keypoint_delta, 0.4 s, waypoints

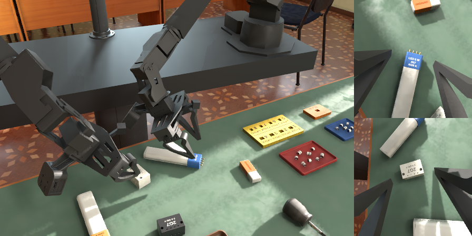R -107 448 494, 43 82 36, 63 1 -78, 66. L 32 463 573, 49 86 -12, -24 1 -97, 66. Camera 514, 0 56 83, 100 1 0

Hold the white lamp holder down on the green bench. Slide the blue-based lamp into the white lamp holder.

R511542508494503498497501500 L496536497499502506498501496
